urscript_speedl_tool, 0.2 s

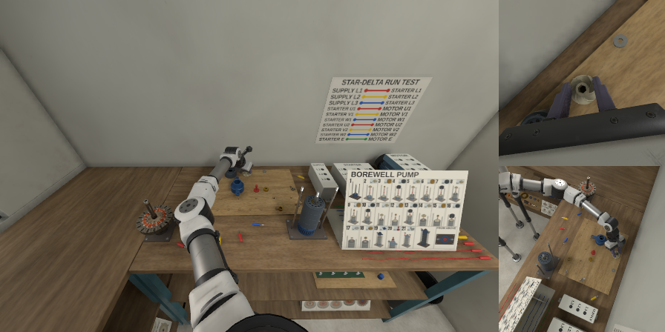R -14 591 758, 28 82 50, 86 2 -51, 36. Base. Camera 624, 0 59 80, 100 0 0

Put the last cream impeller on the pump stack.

speedl(in_tool([0.001, 0.000, -0.002, 0.00, 0.00, 0.00]), a=5)
rq_move(235)
set_base([0.000, 0.000, 0.00])
